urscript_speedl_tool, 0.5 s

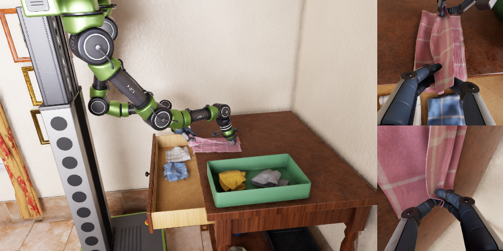R 197 743 1341, 29 72 63, -13 -62 77, 0, tips 0 -5 146, 12 2 147, -12 5 148. L -10 743 1354, 70 71 -4, -8 2 -100, 0, tips 0 -2 140, 12 -5 145, -12 -6 145. Base. Camera 1542, -2 43 90, 100 5 0

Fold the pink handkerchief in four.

speedl(in_tool([0.021, -0.007, -0.006, 0.00, -0.02, 0.00]), a=5) # right
rq_move(255) # right
set_thumb([0.000, 0.000, 0.000]) # right
set_index([0.000, 0.000, 0.000]) # right
set_middle([0.000, 0.000, 0.000]) # right
speedl(in_tool([-0.019, 0.010, -0.010, 0.00, 0.02, 0.00]), a=5) # left
rq_move(255) # left
set_thumb([0.000, 0.000, 0.000]) # left
set_index([0.000, 0.000, 0.000]) # left
set_middle([0.000, 0.000, 0.000]) # left
set_base([0.000, 0.000, 0.000])
